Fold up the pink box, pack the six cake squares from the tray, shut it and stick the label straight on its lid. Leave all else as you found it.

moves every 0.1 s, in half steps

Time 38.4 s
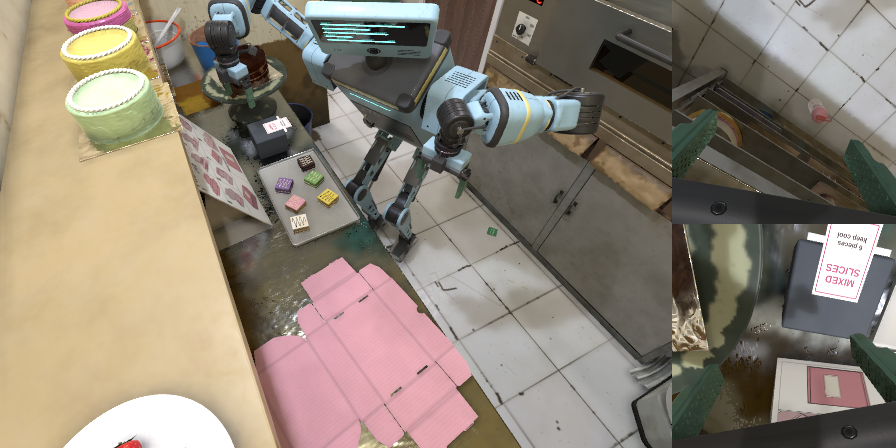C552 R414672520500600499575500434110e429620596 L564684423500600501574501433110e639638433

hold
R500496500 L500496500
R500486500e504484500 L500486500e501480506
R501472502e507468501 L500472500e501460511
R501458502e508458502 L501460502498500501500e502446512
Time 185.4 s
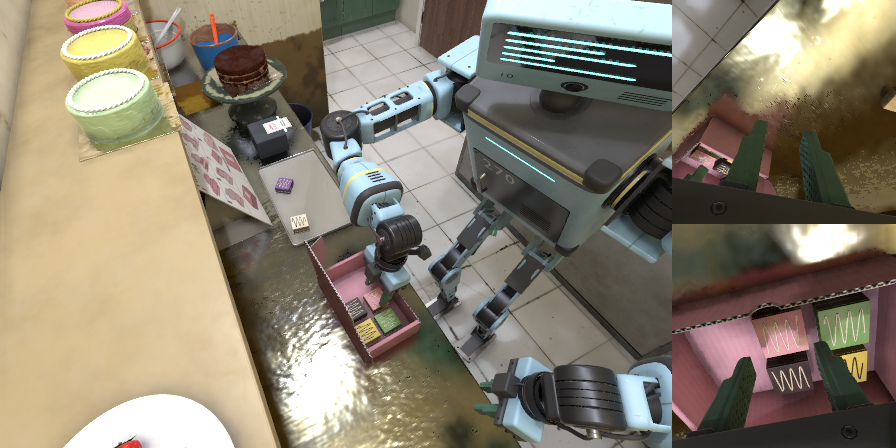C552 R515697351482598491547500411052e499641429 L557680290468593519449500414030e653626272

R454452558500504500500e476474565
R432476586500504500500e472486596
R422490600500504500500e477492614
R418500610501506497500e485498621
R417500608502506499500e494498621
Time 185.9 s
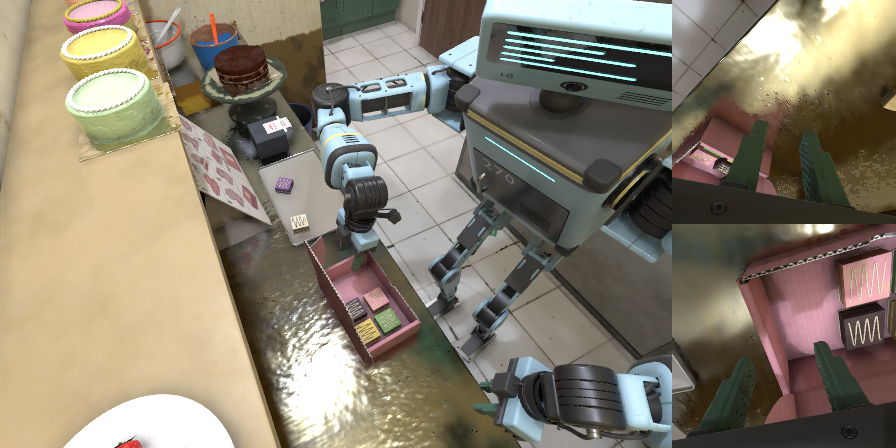C552 R500691371481598491544500410052e493637455 L557680290468593519449500414030e653626272

R419504607500506500500e503498612
R416504606500508500510e510496608
R413506605500514500500e517500600
R410508600500518500517e520500584
R415510591500522500500e520500567
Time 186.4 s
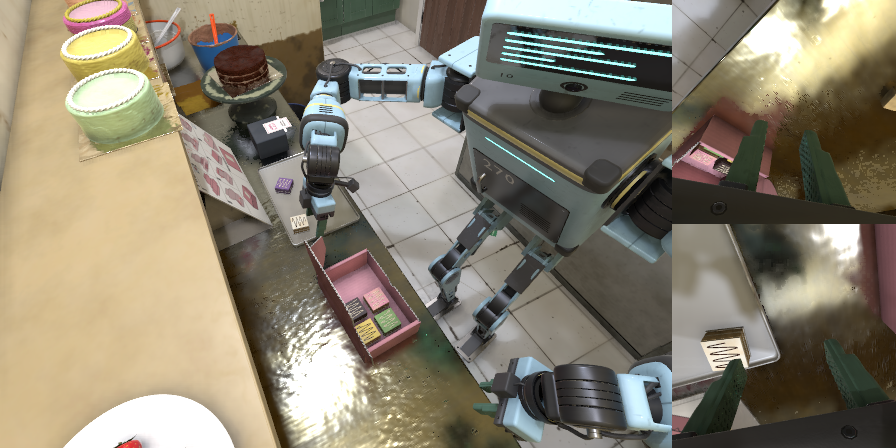C552 R477692399481598492535500406069e496637483 L557680290468593519449500414030e653626272

R427516580503520501500e516504548
R451526553503512501500e512506530
R476534527
R491524509
hold
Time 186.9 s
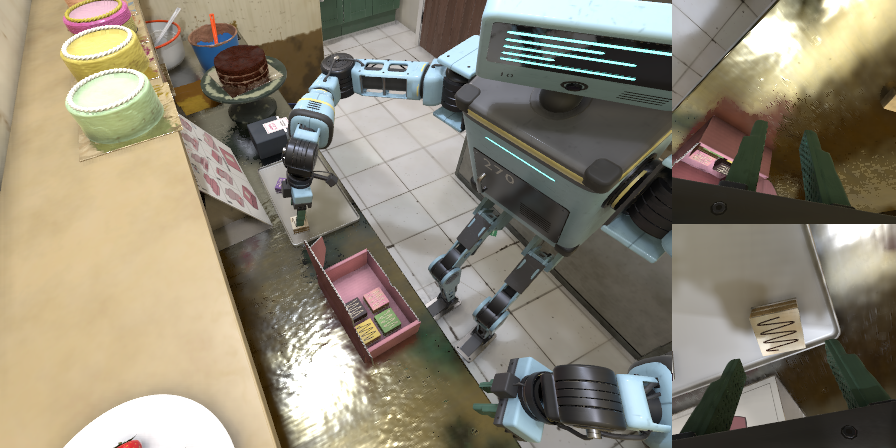C552 R463698414480598495524500403070e499639490 L557680290468593519449500414030e653626272

hold
R500500500
R500504500
R500522500498500501500
R501542502
R502550504
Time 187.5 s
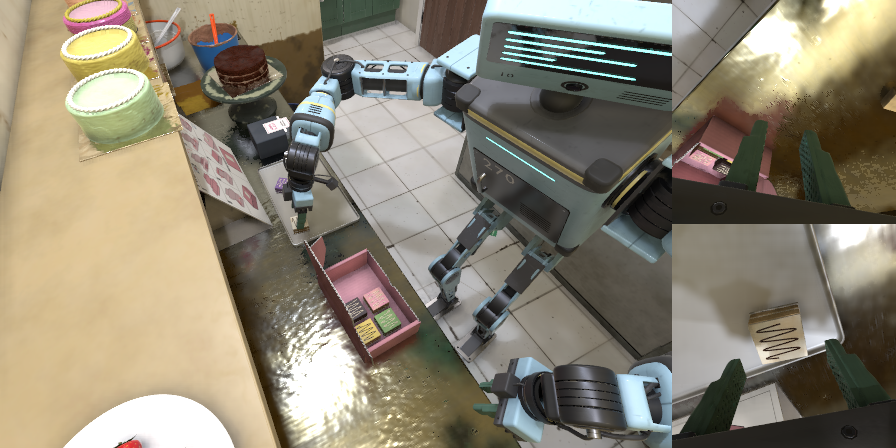C552 R463701414480598495524500403070e499640490 L557680290468593519449500414030e653626272

R501546502
R500538500
R500532500
R500518500
R500506500
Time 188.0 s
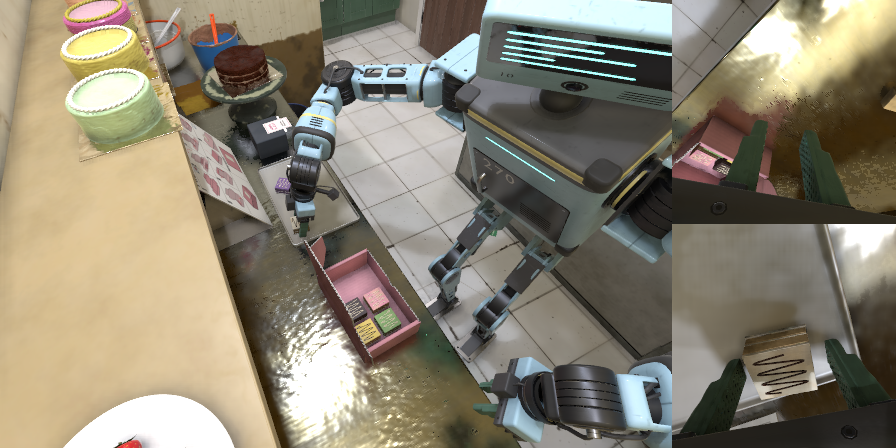C552 R463712415480598495524500403070e499644489 L557680290468593519449500414030e653626272

R500500500
R500500500500500500497
R500500500500500500496
R500500500500502500497
hold
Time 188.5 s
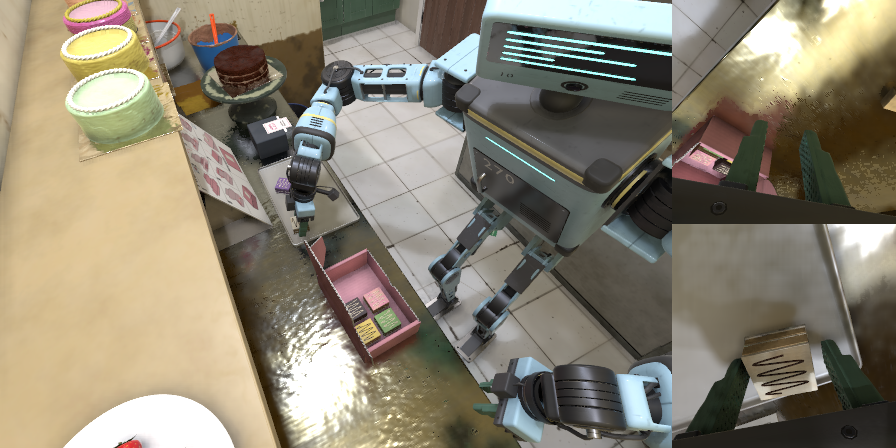C552 R463712415480598495524500403064e499644489 L557680290468593519449500414030e653626272

R500500500500500500497
hold
R500500500500500500497
hold
R500500500500500500497
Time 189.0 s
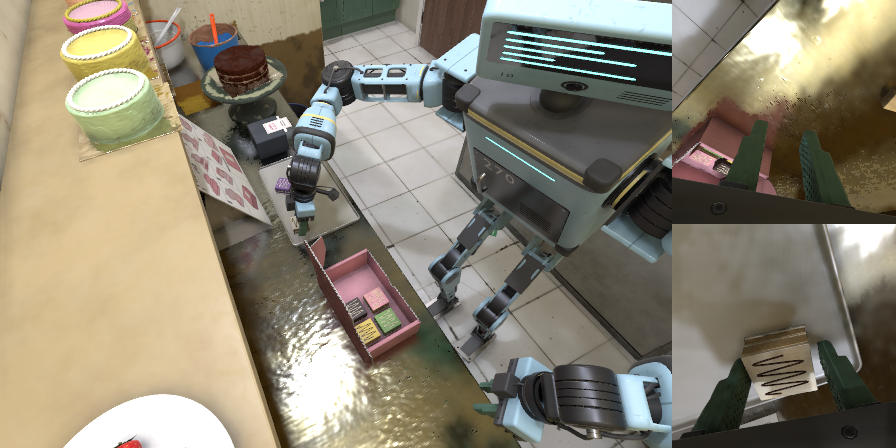C552 R463712415480598495524500403055e499644489 L557680290468593519449500414030e653626272

hold
R500500500500500500497
hold
R500500500500500500497
hold
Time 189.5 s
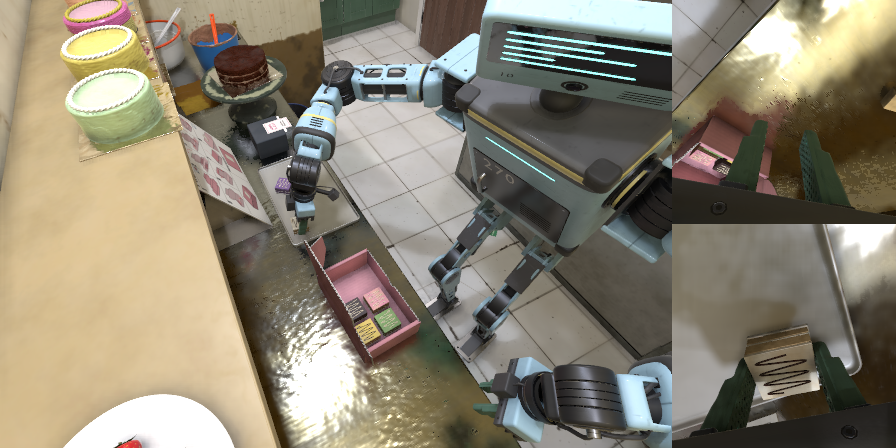C552 R463712415480598495524500403049e499644489 L557680290468593519449500414030e653626272

R500500500500500500497
hold
hold
R500500500500500500497
hold
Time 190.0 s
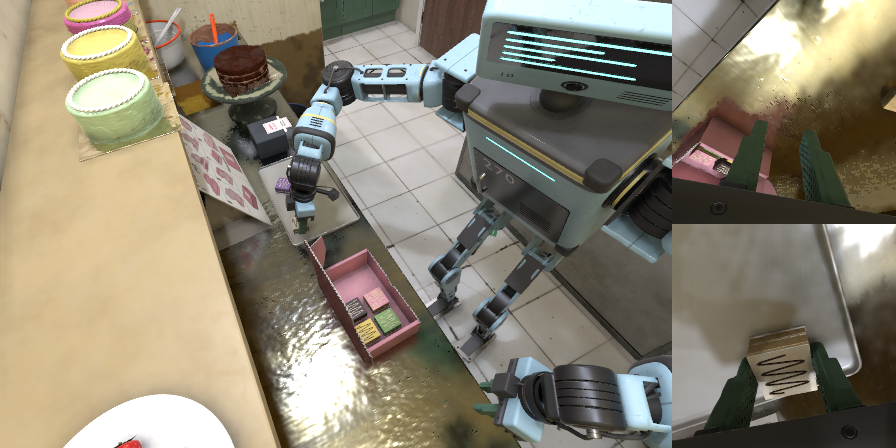C552 R463712415480598495524500403045e499644489 L557680290468593519449500414030e653626272

hold
R500500500500500500497
hold
hold
R500478500
R500454500500500500497
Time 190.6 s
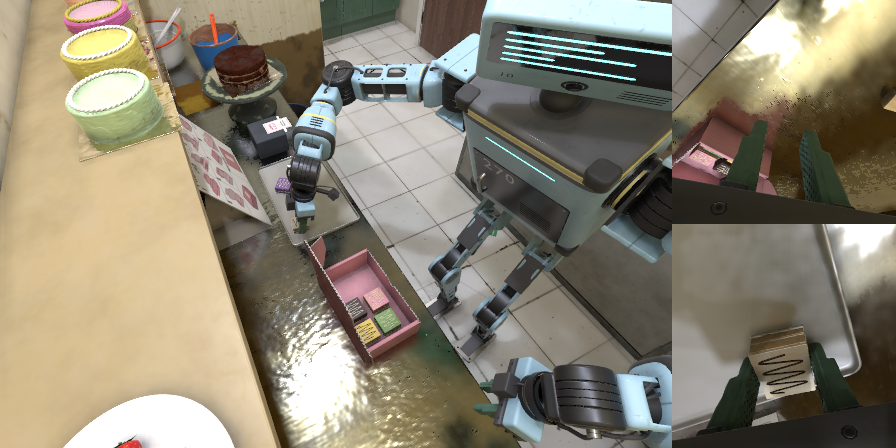C552 R464712415480598495524500403042e499644490 L557680290468593519449500414030e653626272

R501426497500500500496e498470505
R509414491500498500508e496464502
R530418466500492500500
R554438440500486500508
R573466416500480500500
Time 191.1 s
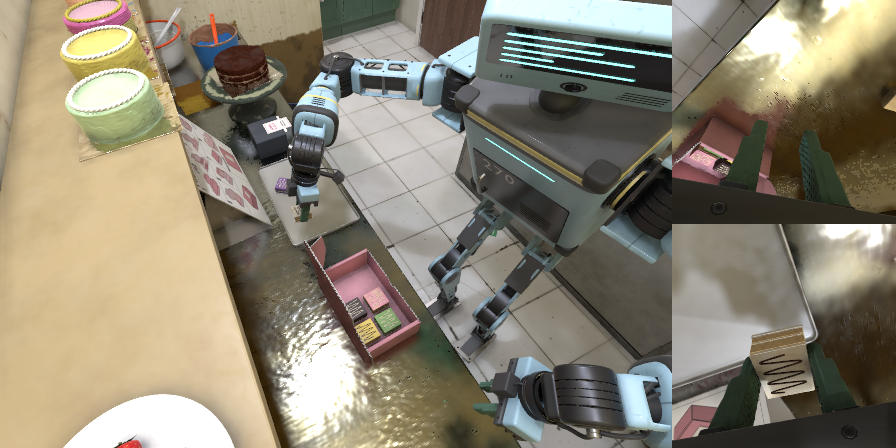C552 R470691408480598493529500404040e497637487 L557680290468593519449500414030e653626272

R580490403502480499500e478496425
R578500395502482499500e479498405
R570502390500486500500e483502396
R562506387500490500500e490506392
R556504384498492501500e499504383
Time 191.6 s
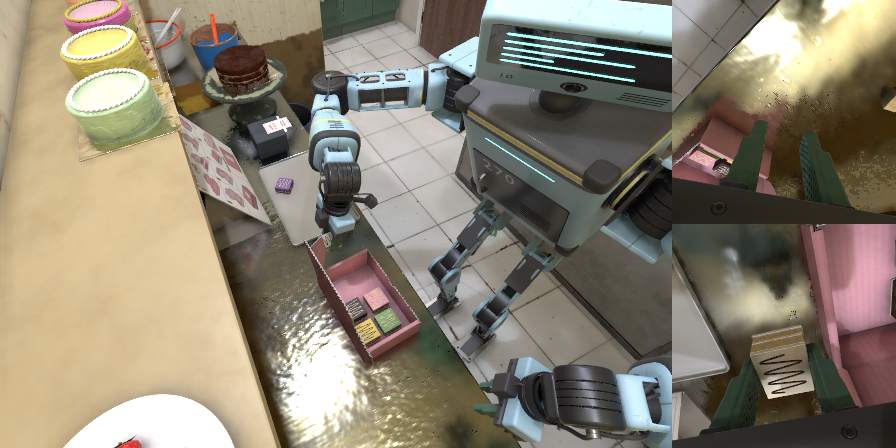C552 R488690383481598492542500409040e493637462 L557680290468593519449500414030e653626272

R549506392498492501500e506506392
R541514410500494500500e511510410
R520536440499496498500e511518440
R503558467
R492564486
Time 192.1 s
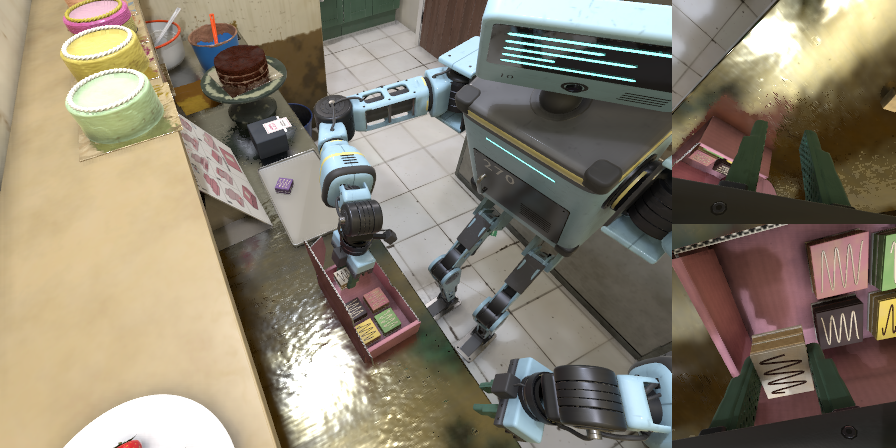C552 R497698359482598491547500412040e495641441 L557680290468593519449500414030e653626272

R492556493
R494546497
R497540499
R499534503
R501528502501500502514
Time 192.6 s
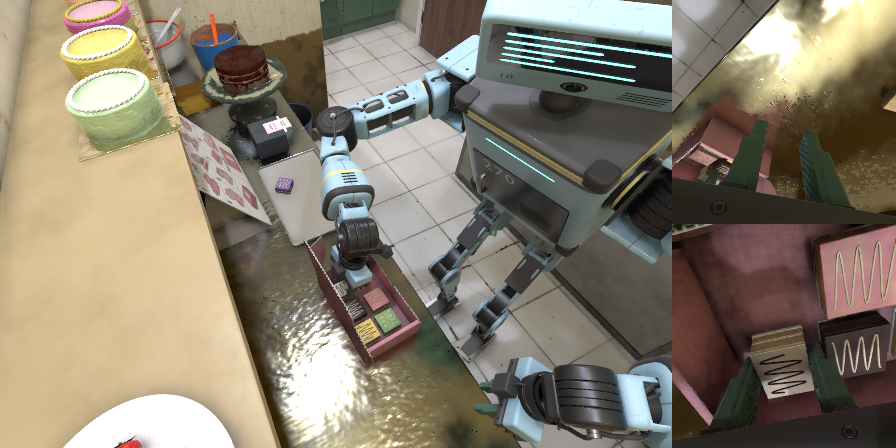C552 R496710358482598490547500412040e496648440 L557680290468593519449500414030e653626272

R500516500500500500512
hold
hold
hold
hold
R500474500501500502500
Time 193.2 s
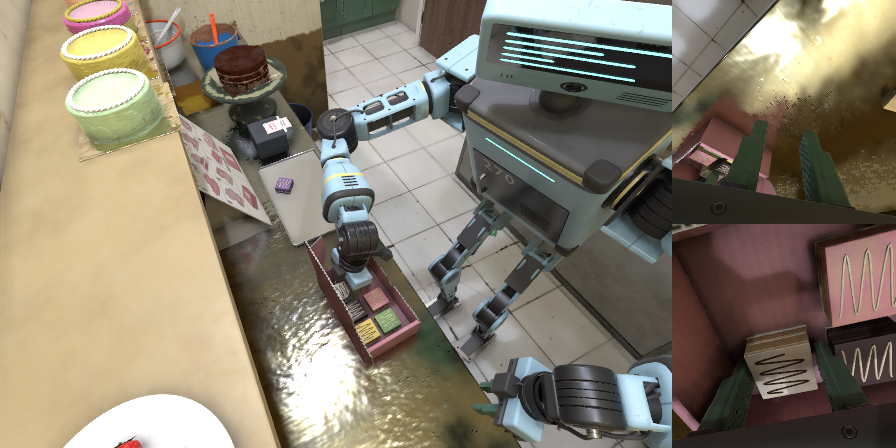C552 R496712358482598490547500412052e496649440 L557680290468593519449500414030e653626272

R500446500e494466501
R505424502e493456504
R508420511500502500500e492458511
R498430535500506500500
R483450566500512500500
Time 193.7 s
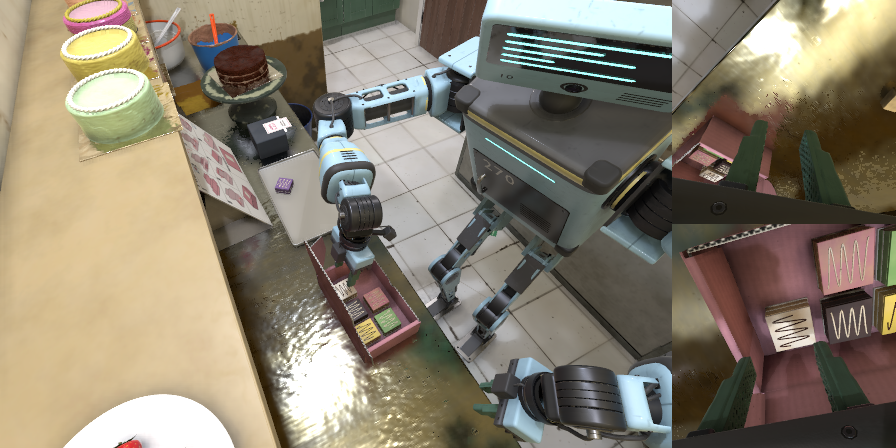C552 R496693364481598491544500410052e494639443 L557680289468593519449500414030e653626272

R462472595500518500500
R450490610500520500500e493492610
R443500619502520499500e500494615
R443502619502520499504e508494613
R440504618500524500500e517498609
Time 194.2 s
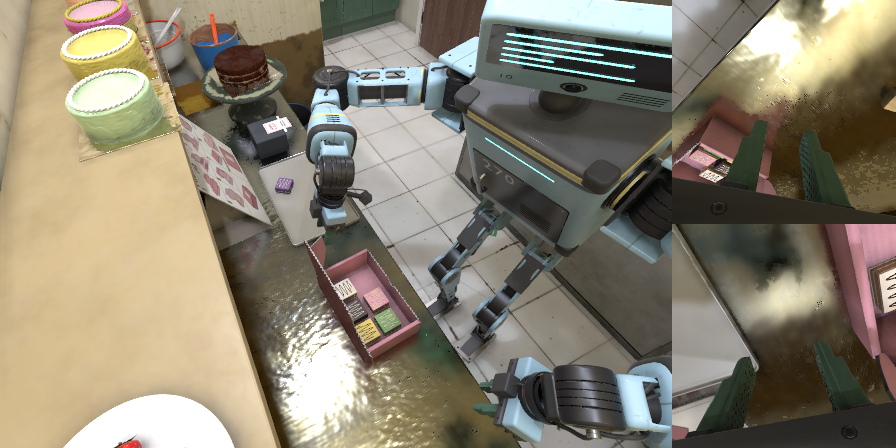C552 R482691394479598494527500404056e494637471 L557680290468593519449500414030e653626272

R439502614500528500507e523500603
R436504614500530500500e528496594
R434506614502528499503e531496588
R434504614500528500500e533494580
R434504614500528500504
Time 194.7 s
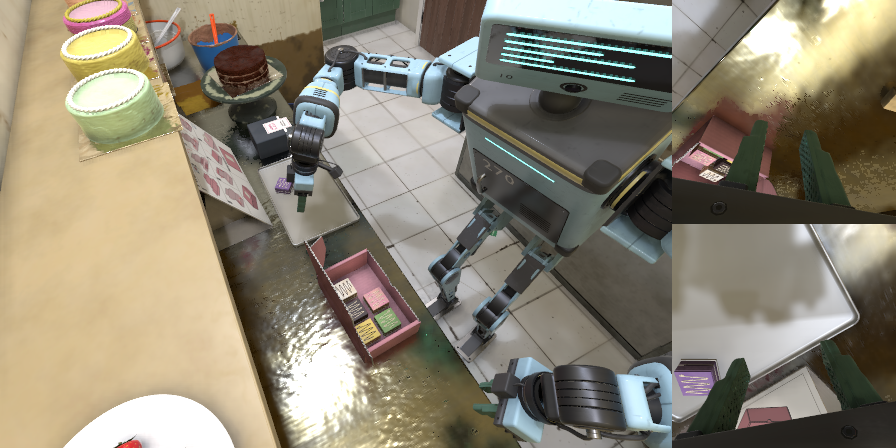C552 R467692422479598499503500400063e501636496 L557680290468593519449500414030e653626272

R436504614500528500500
R435504612500528500503
R440506604503528501500
R450510590503524501500
R466522559500514500500
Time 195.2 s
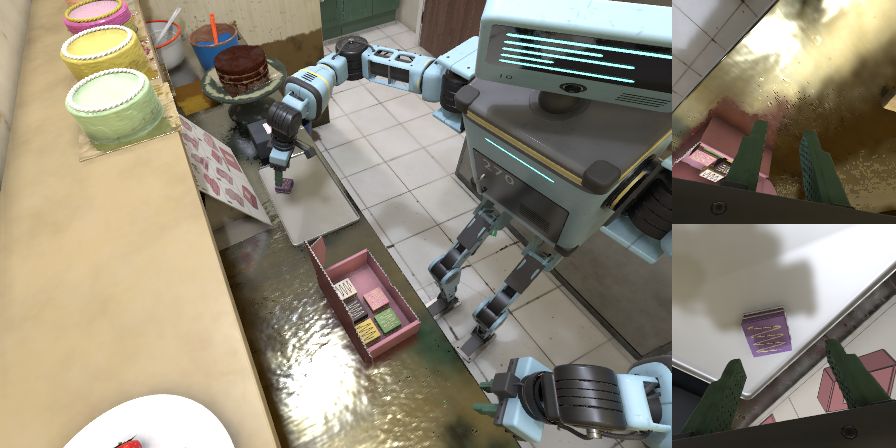C552 R450694452479598505477500403070e509636509 L557680290468593519449500414030e653626272

R482532530500506500500
R495524512
hold
R500500500
hold
R500504500
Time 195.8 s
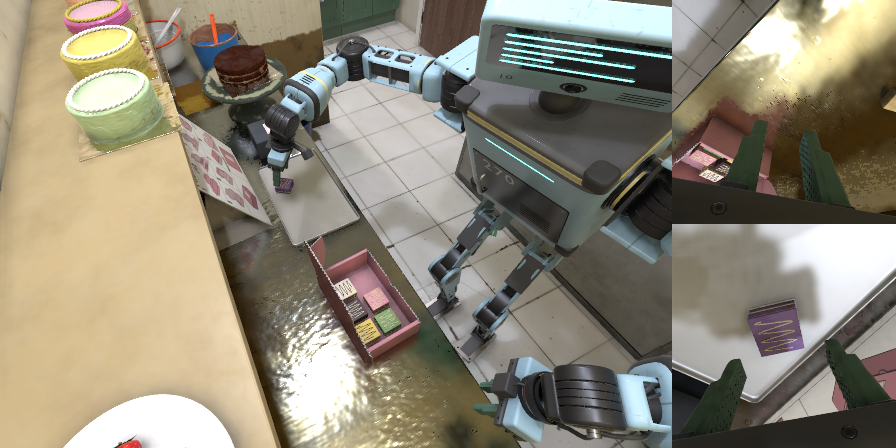C552 R448698454479598505476500403070e510637510 L557680290468593519449500414030e653626272

R501522502
R502542504
R502550504e498504496
R501546502
R500538500
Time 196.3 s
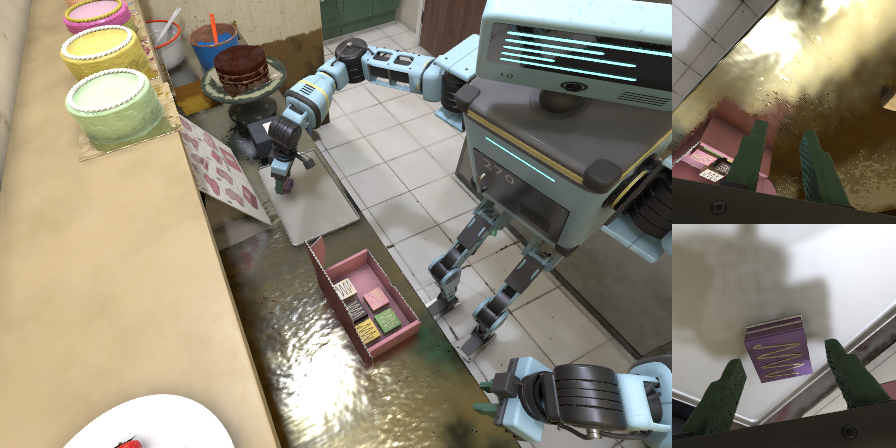C552 R448708455479598505476500403070e509638509 L557680290468593519449500414030e653626272

R501532502
R500516500
R500506500
hold
R500500500500498500497
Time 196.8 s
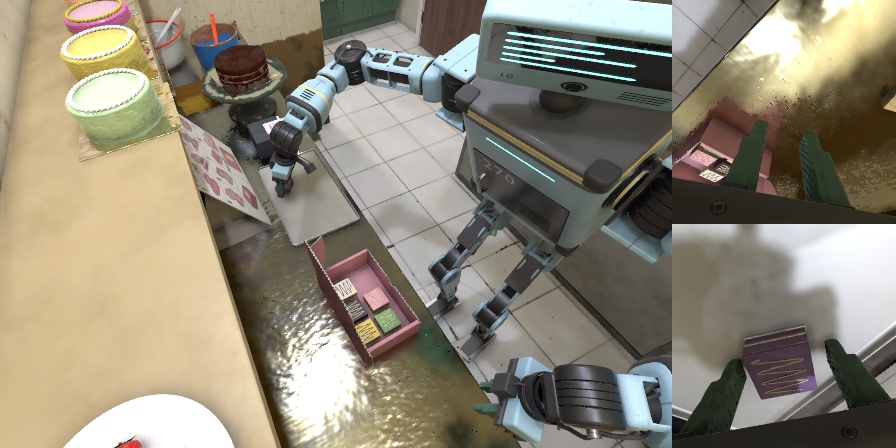C552 R449712455480598505476500403069e509640508 L557680290468593519449500414030e653626272

R500500500500498500496
R500500500500500500497
hold
R500500500500500500497
hold
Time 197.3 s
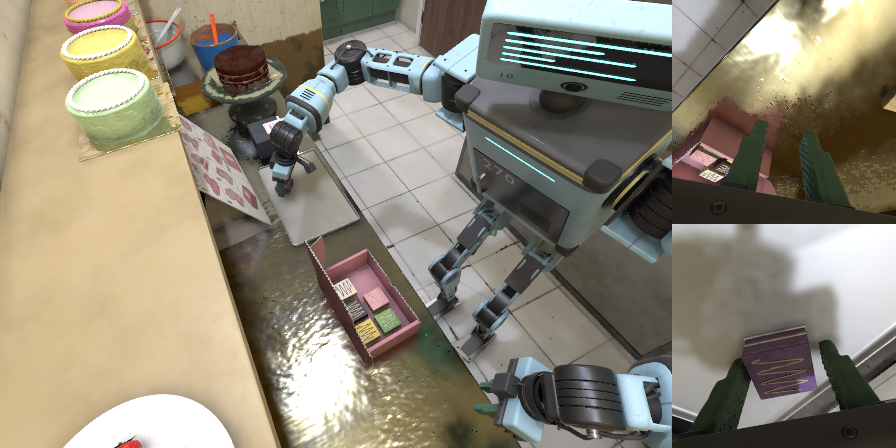C552 R449712455479598505477500403061e509640508 L557680290468593519449500414030e653626272

R500500500500500500497
hold
R500500500500500500497
hold
R500500500500500500497
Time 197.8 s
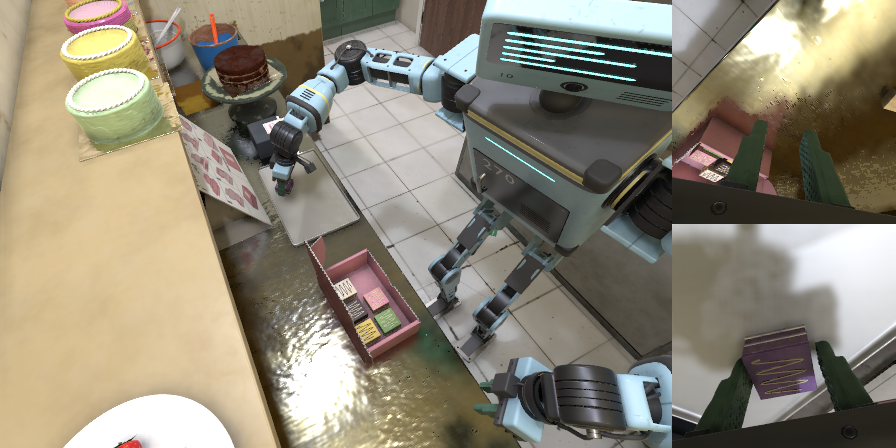C552 R449712455479598505477500403052e509640508 L557680290468593519449500414030e653626272

hold
R500500500500500500497
hold
R500500500500500500497
hold
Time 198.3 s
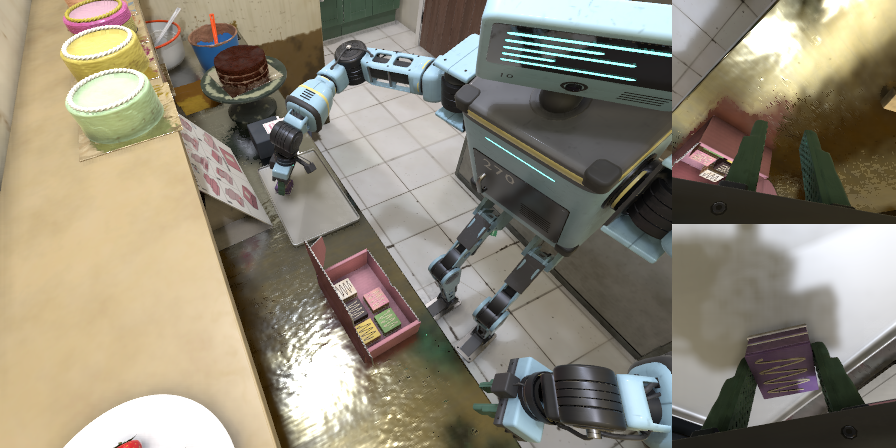C552 R449712455479598505477500403047e509640508 L557680290468593519449500414030e653626272

hold
R500500500500500500497
hold
hold
R500500500500500500497
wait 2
R500476500
R499450498500500500497
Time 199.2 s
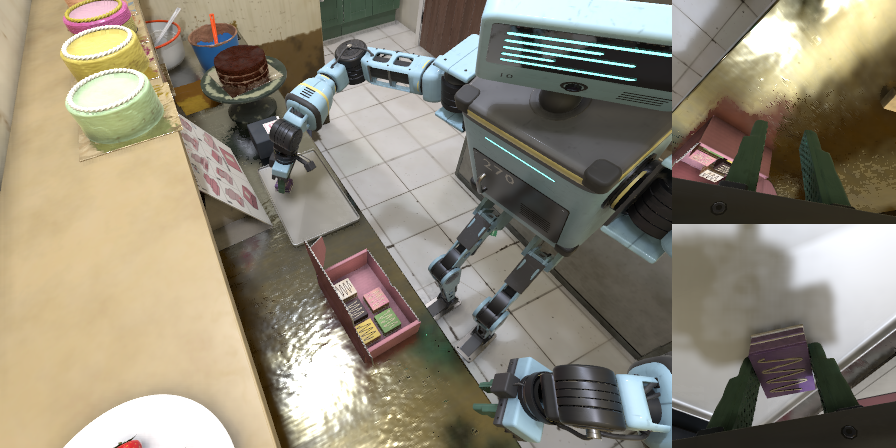C552 R449710455480598505477500403042e509639509 L557680290468593519449500414030e653626272

R502420492500500500496
R509408484500498500500
R526420452500490500500
R546448416500480500500
R559474389500472500500e470492457
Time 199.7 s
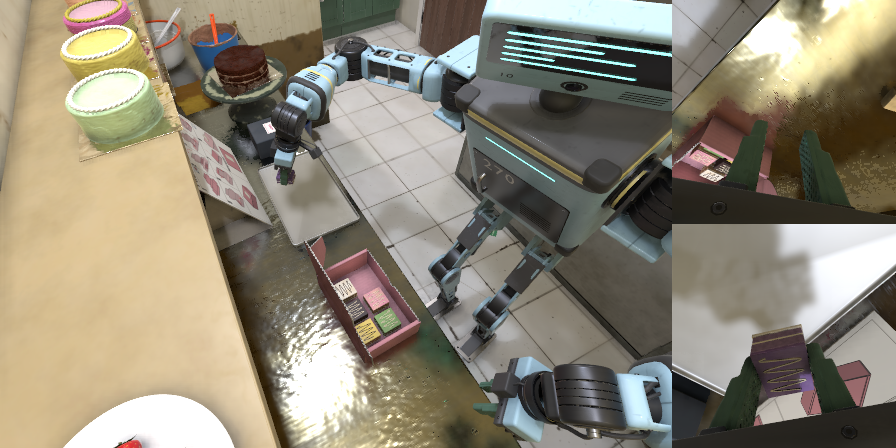C552 R456690442478598502487500401040e508636508 L557680290468593519449500414030e653626272

R565492379499470498500e465496446
R568498377499470498500e462502432
R570502376502470499500e461506423
R569500375500472500500e462502412
R570504376499472498500e465504405
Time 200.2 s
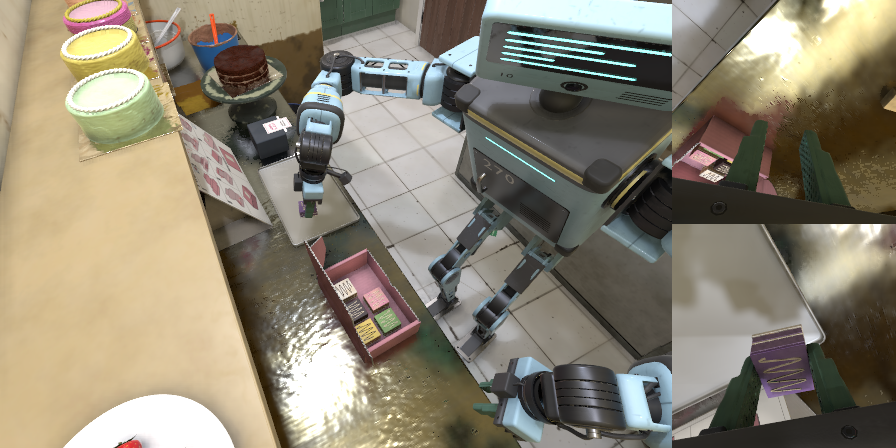C552 R474690408479598497514500401040e498636489 L557680290468593519449500414030e653626272

R572498380499470498500e472504404
R578500383500472500500e478504399
R585504387500474500500e485506395
R588504392500476500500e492506391
R587504399500478500500e499504396
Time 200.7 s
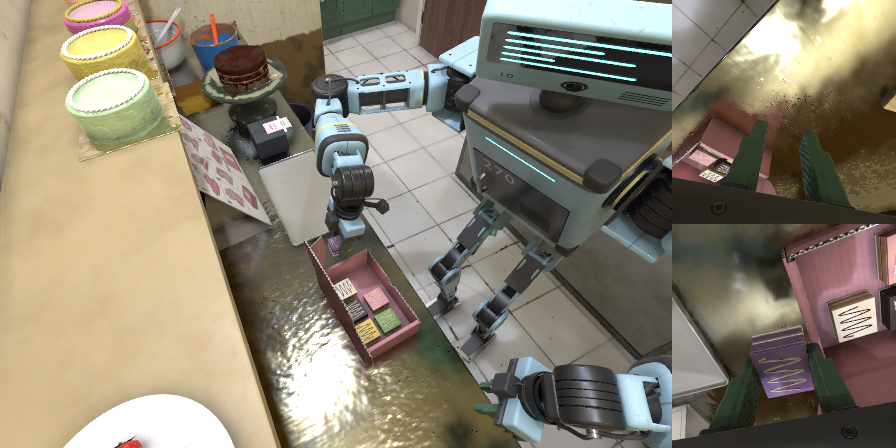C552 R494690381480598493536501407040e493637461 L557680290468593519449500414030e653626272

R580508408498480501500e505506400
R561526431497486499500e509516427
R540550460499490498500e509528457
R518560483e507534483
R507564496e504532495
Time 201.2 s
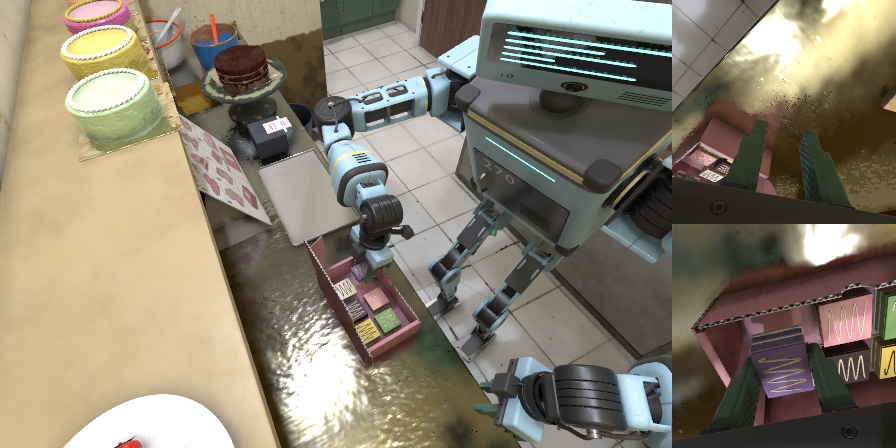C552 R508701365482598491547500412040e495642444 L557680290468593519449500414030e653626272

R500554500
R501544502
R501536502
R500530500500500500512
R500518500
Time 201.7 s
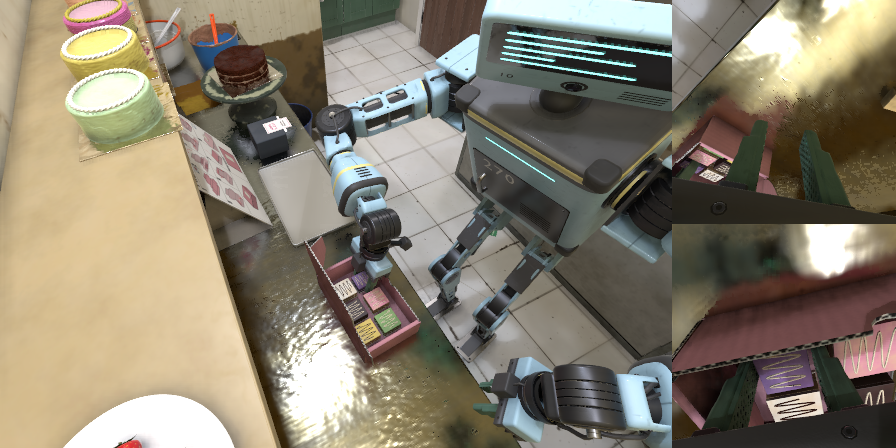C552 R508712365482598491547500412052e496648444 L557680290468593519449500414030e653626272

hold
hold
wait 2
R499494498e502508504 L500494500e500508500
R498476496499500503500e511520508 L500476500e500518500
R496456497497500504500e522520511 L499456498498500501500e502518504
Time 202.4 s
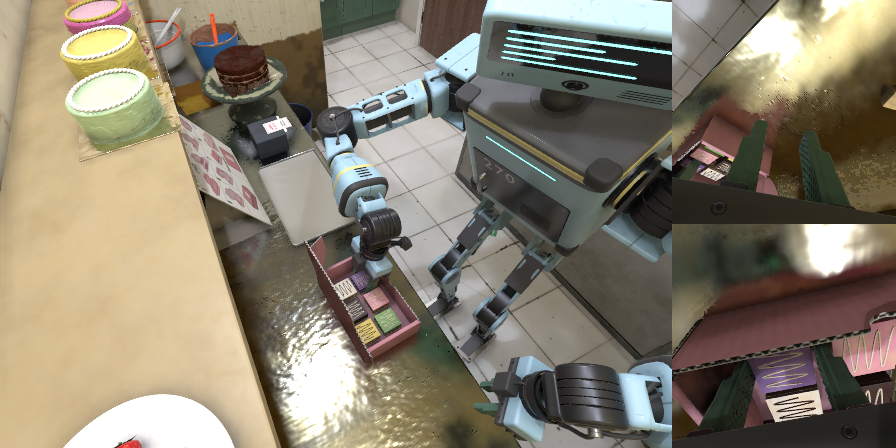C552 R508711365482598490547500411052e497651444 L557679290468593519449500414030e653628272

R499442498e528508510 L499444498e499506507
R499440498e531502506 L502442499498500501500e497498511
R500452500e531496504 L500452500e497494511
R500462500e532492505 L500462500e496490514
R502470499e539496504 L500470500e495494516
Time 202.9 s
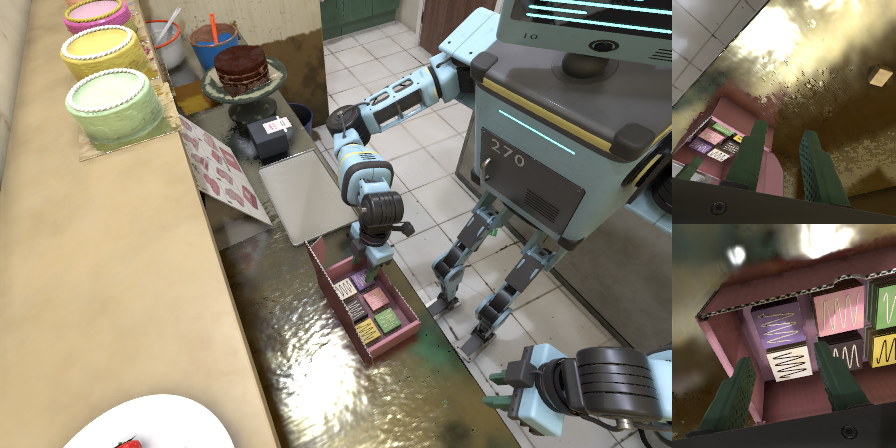C552 R507695365481598489546500411052e504651446 L557663290466592518448498414030e652627275

R503486501e546502505 L503486501501500497500e493500522
R505506502502500499500e539518502 L501506502503500496500e491516516
R504512503e521520500 L500512500e493518508
L500512500501500497500
R496490497498500501500
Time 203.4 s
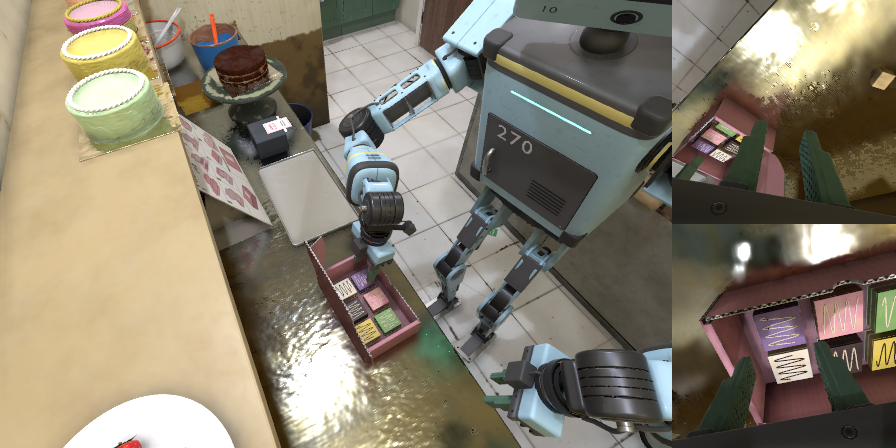C552 R508695365482598491546500411052e512654446 L557663289468593520449501414030e651629278

hold
R499494503500496500496 L496498502
R496476509496484500500 L480500506501506502500
R491454516491472500494 L460504510505512504503
R485432524488460499500 L437506518509518504500
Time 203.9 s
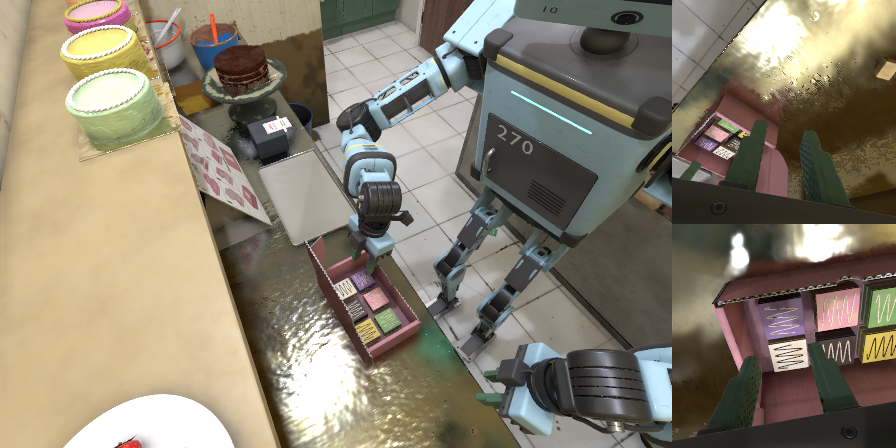C552 R507690367483597485556497417042e510651451 L553663291468592523445501417033e647630279

R482420526486450499500 L419508523512524505503
R479418520486444499500 L406510528513528507500
R480422513484442500500 L400512529514530509500
R477420503482438500500 L397512528514530509500
R473416501481432499500 L400510526513528507504
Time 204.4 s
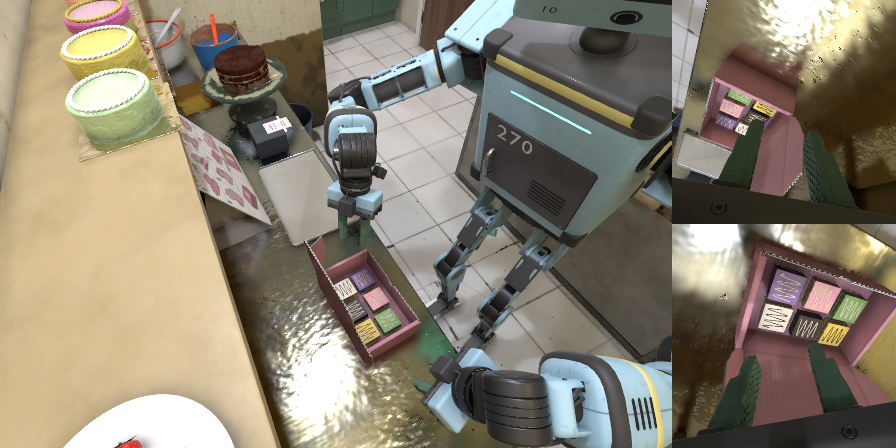C552 R503671371494594467587489451042e505642464 L531666297471587540427507432036e620633287

R472412499481430499500 L413508524511524508500
R472412499481432499500 L431506519508520507500
R472420494482432500500 L450506513505516504500
R469434485482436500500 L468502508504510503500
R456458464487450500500 L483502502
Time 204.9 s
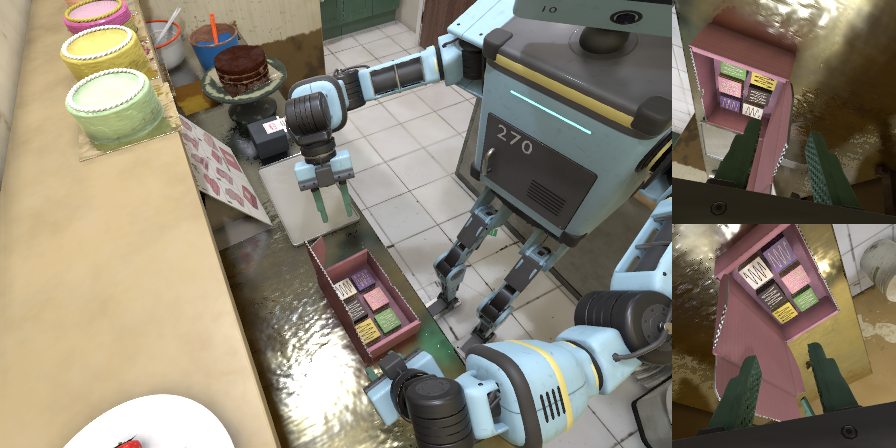C552 R494647370522587455597485520042e502633461 L512667303476581554414508449040e597628301

R445480443489466501500 L495500498
R445494434492476502500
R448502437495480503500
R458504450496484502500
R468504465496488502500
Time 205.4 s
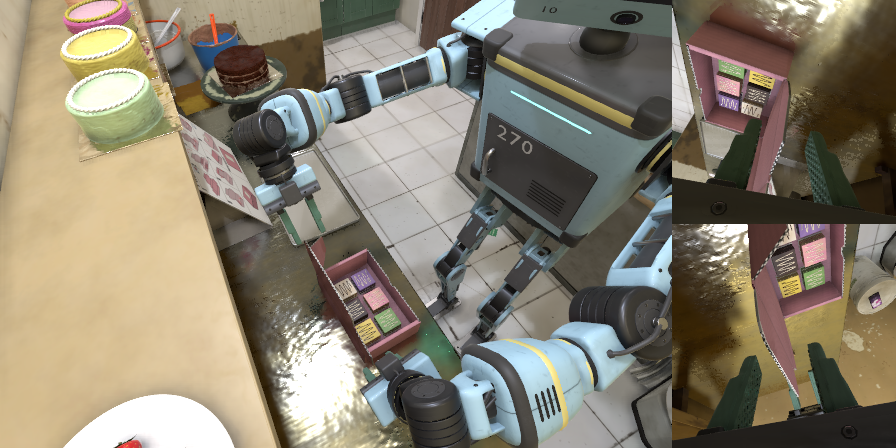C552 R482644356533583456589487543042e504624439 L511667303476581554414508449040e596628302

R482502483
hold
hold
hold
R507518492499500503500
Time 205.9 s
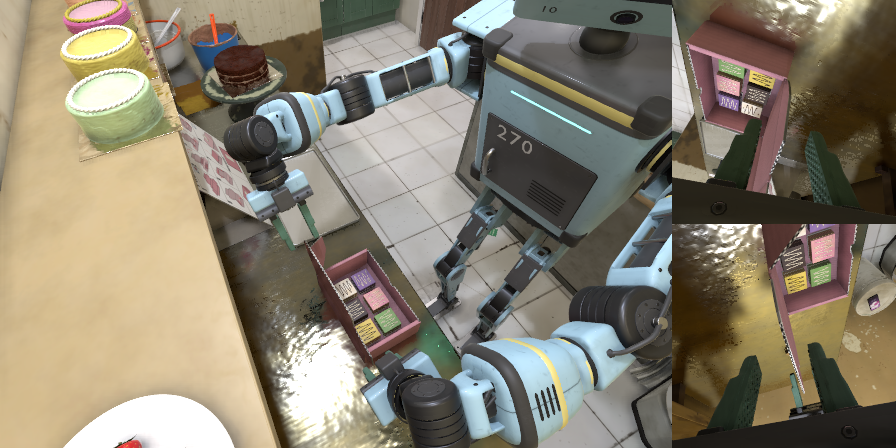C552 R479645353534583456588488547042e505622436 L511667303476581553414508449040e596628302

R517536484 L500500500
R523548479500502504500
R523548479498502505500
R520542482e501524506
R514532488499500503460
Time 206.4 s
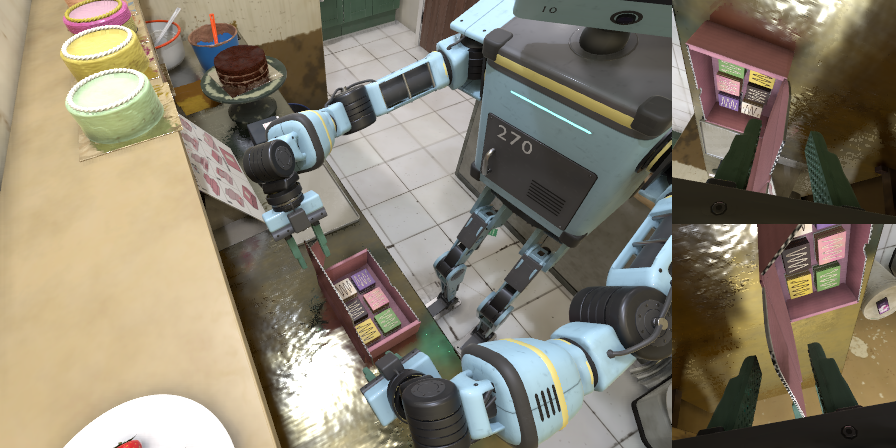C552 R484656348531584455588492546042e506630437 L511667303476581553414508449040e596628302

R508516494499500503460
R504504498500500500461
R500500500
hold
hold
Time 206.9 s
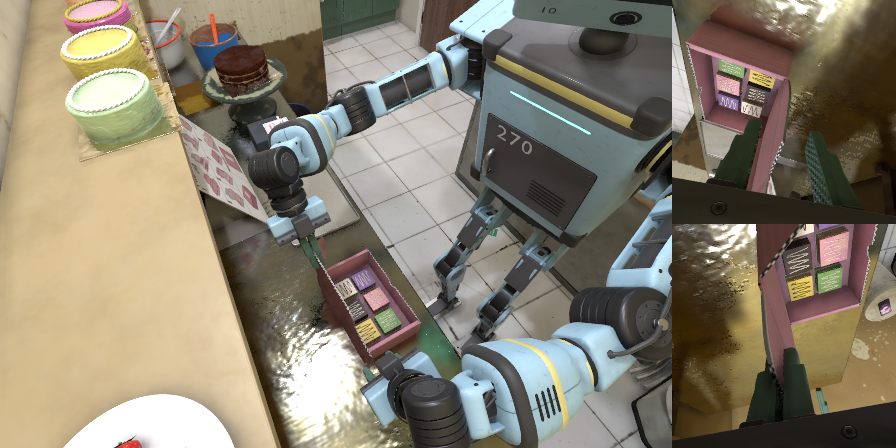C552 R485658347531584455588492546002e506631437 L511667303476581553414508449040e596628302

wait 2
R502500499497500504500
R509502504491500516500
R518504508483500532500
R524506512479500541500
R528508514475500547500
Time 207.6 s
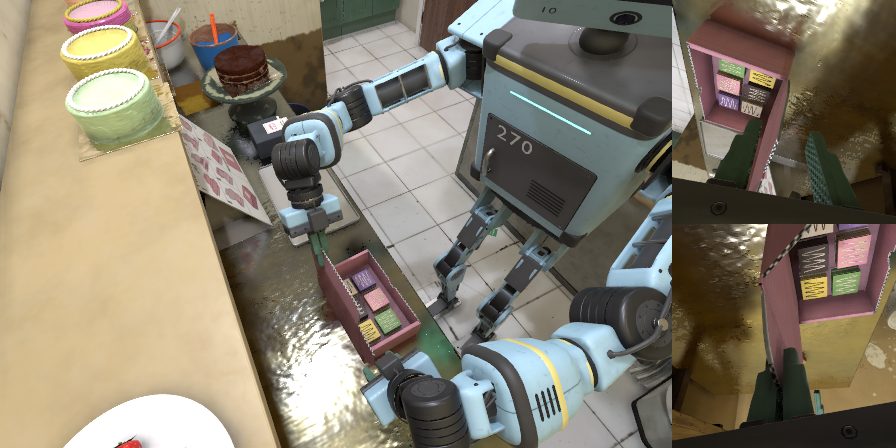C552 R488658349514583446588515545002e504636448 L511667303476581553414508449040e596628302

R531510515472498554500
R534514516470498559500
R534516516470498559500
R533518514471498556500
R528518510471496556500
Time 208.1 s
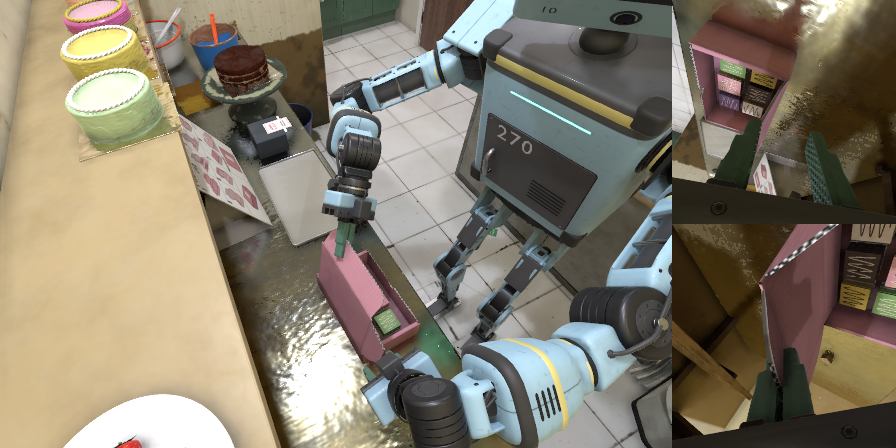C552 R496659354474562426566567534002e507647468 L511667303476581554414508449040e596628302

R519516506471496556500
R512516501469496557500
R506514499468498560500e560580532
R506512499468498560500e586604525
R505510497467498561500e616622513
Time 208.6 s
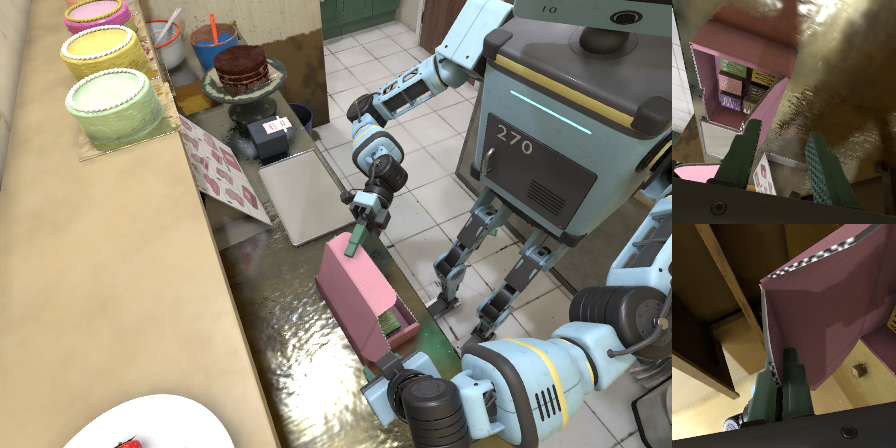C552 R499662355453520414521597511002e521667477 L511667303476581553414508449040e596628302

R503510496467500561500e643626496
R500508500470502554500e652610478
R498508501474502548500
R498510501481502537500
R496506500498502505500
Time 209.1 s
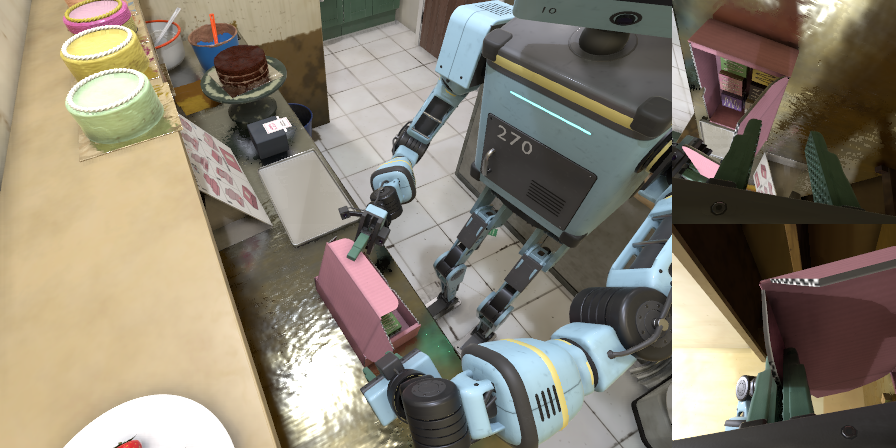C552 R499665354454480414479597488002e555692471 L511667303476581553414508449040e596628302

R493498499514502475500e418460528
R490492498522502461514
R487494498528500451505
R486492496532500445507
R483494493534500441500
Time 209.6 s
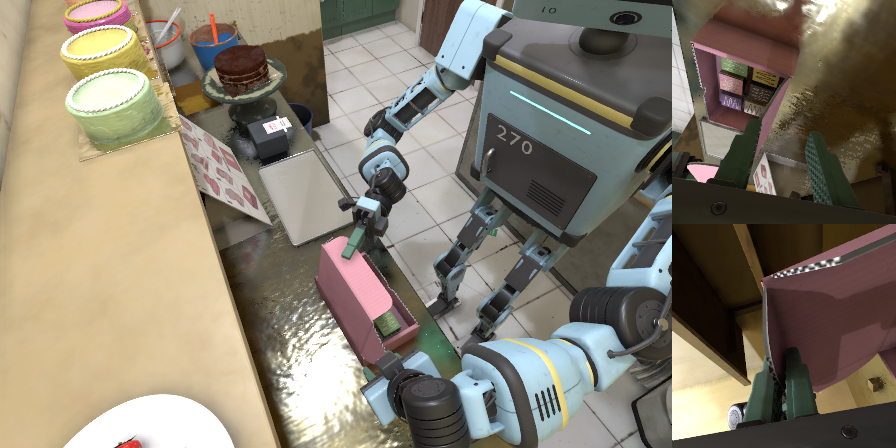C552 R497662353451512414513599506012e528675476 L511667303476581553414508449040e596628302

R480492492534500441511
R485484501529500448500
R497476515523498458517
R510466536514498472500
R515456553508500482500
